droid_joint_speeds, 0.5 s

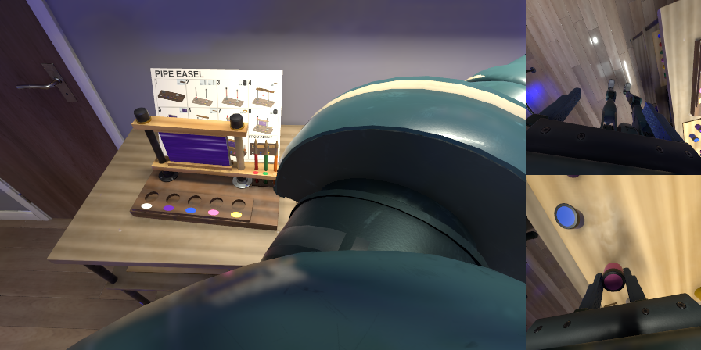R joints 46 132 -122 118 -84 20 129, -15 -537 80, 0 0 -100, 39 -92 0, 35. L joints 105 50 -87 119 -75 98 -109, 376 180 337, 0 0 -100, 0 -100 0, 110. Torso joints 507. Base. Head -56 48. Camera 73 -65 593, 37 -55 -74, -83 -56 0

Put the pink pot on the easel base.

[-0.25, -0.10, 0.48, 0.35, -0.58, 0.16, -0.86, 1.00, 0.01, 0.00, 0.00, 0.00, 0.01, 0.00, 0.00, 0.00, -0.003, 0.000, 0.000, 0.000, 0.00, 0.00]
